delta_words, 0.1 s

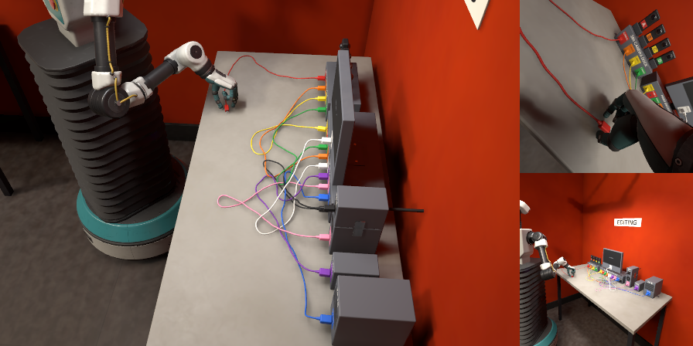R -118 1072 1325, 4 96 -26, 99 0 15, 16, tips 15 25 124, 15 69 126, 7 44 74, -10 41 66, -21 39 60. Base. Camera 1089, 0 73 68, 100 0 0

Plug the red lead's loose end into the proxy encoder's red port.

R down 1 near 1 close 5t500505500i500494500m500500500l500500500 B500500500
